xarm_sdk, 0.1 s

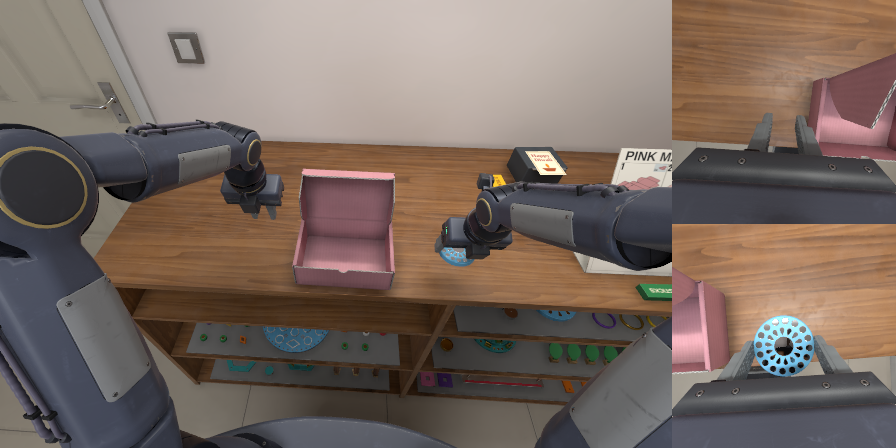R 500 -229 129, 38 0 -93, 1 -100 1, 77. L 547 201 158, 26 0 -97, 0 -100 0, 30. Base. Camera 52 5 684, 67 5 -74, 7 -100 0
right.set_servo_cartesian([500.0, -229.3, 129.3, 179.6, -22.2, 0.5])
right.set_gripper_position(597)
left.set_servo_cartesian([546.5, 200.6, 158.3, 179.8, -15.0, 0.0])
left.set_gripper_position(231)
base.move(0.0, 0.0, 0.0)

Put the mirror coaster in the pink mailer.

right.set_servo_cartesian([495.5, -171.4, 130.4, 180.1, -22.1, -0.1])
right.set_gripper_position(553)
left.set_servo_cartesian([546.6, 200.7, 158.2, 179.8, -15.0, 0.0])
